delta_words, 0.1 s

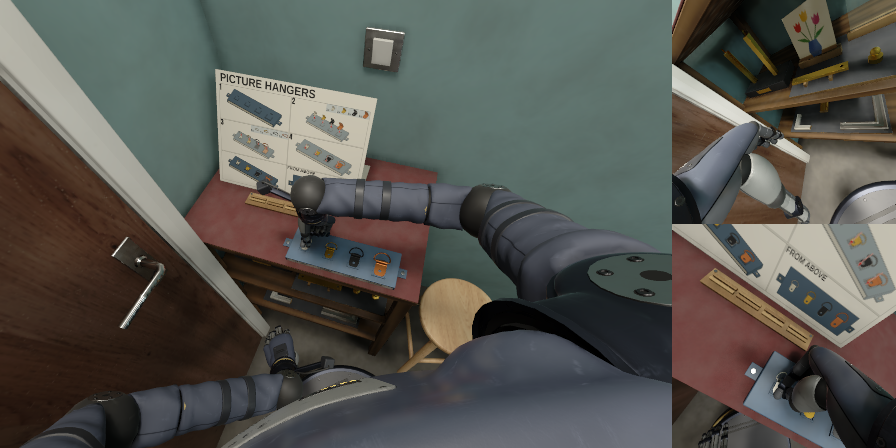R -77 645 355, -22 89 -39, 27 44 86, 0, tips 8 50 121, 19 38 120, 7 45 62, -10 43 56, -22 41 51. L -129 894 139, 0 100 0, 37 0 -93, 96, tips 15 12 123, 21 -106 124, 4 -106 125, -13 -107 122, -28 -104 102. Base. Head -21 57. Camera 1535, 0 84 54, 100 0 0

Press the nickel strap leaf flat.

R right 5 up 14 away 2 tipaway 0t506504498i502503500m500500502r500500501l500500501 L right 0 B500500500 E500500
